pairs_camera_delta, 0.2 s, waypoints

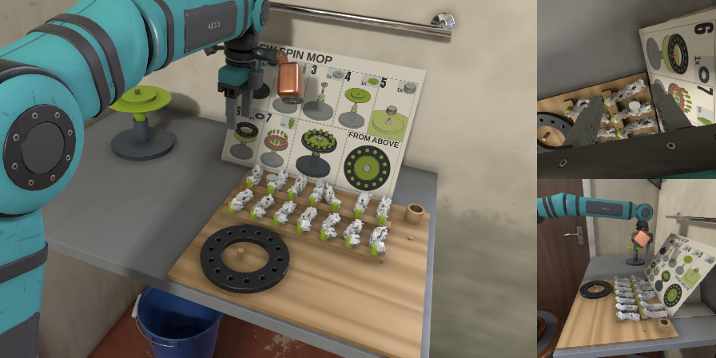R -64 -134 892, -7 82 56, 39 -49 78, 60. Camera 545, 7 -83 -56

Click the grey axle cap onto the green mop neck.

position x=+58 y=+50 z=-1 rotation rx=+0.2 ry=-2.0 rz=-1.9 grip=-11
